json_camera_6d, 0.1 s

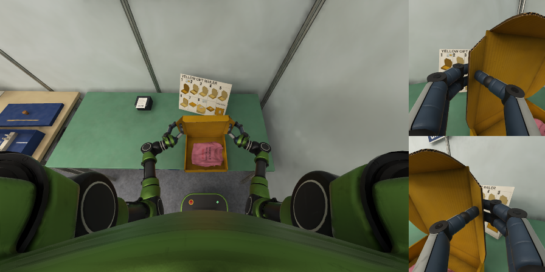R 170 -69 853, -46 -82 33, 89 -43 17, 0, tips 0 -4 142, 12 10 145, -12 10 145. L -154 -70 852, 46 -83 33, 89 43 -16, 0, tips 0 4 142, 12 -10 145, -12 -10 146. Base. Head 0 62. Camera 993, 0 -47 -88
{"right": {"position": [0.170, -0.069, 0.853], "rotation": [0.001, -0.370, -0.929, 0.886, -0.431, 0.172], "gripper": 0.000, "thumb": [0.000, -0.004, 0.142], "index": [0.012, 0.010, 0.145], "middle": [-0.012, 0.010, 0.145]}, "left": {"position": [-0.154, -0.070, 0.852], "rotation": [0.003, -0.366, -0.931, 0.890, 0.425, -0.165], "gripper": 0.000, "thumb": [0.000, 0.004, 0.142], "index": [0.012, -0.010, 0.145], "middle": [-0.012, -0.010, 0.146]}, "base": [0.000, 0.000, 0.000], "head": [-0.001, 1.081]}

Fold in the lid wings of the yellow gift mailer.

{"right": {"position": [0.160, -0.069, 0.854], "rotation": [0.002, -0.370, -0.929, 0.916, -0.372, 0.150], "gripper": 0.000, "thumb": [0.000, 0.004, 0.138], "index": [0.012, -0.005, 0.137], "middle": [-0.012, -0.007, 0.136]}, "left": {"position": [-0.144, -0.067, 0.853], "rotation": [0.001, -0.367, -0.930, 0.916, 0.373, -0.146], "gripper": 0.000, "thumb": [0.000, -0.004, 0.138], "index": [0.012, 0.007, 0.137], "middle": [-0.012, 0.009, 0.136]}, "base": [0.000, 0.000, 0.000], "head": [0.000, 1.081]}
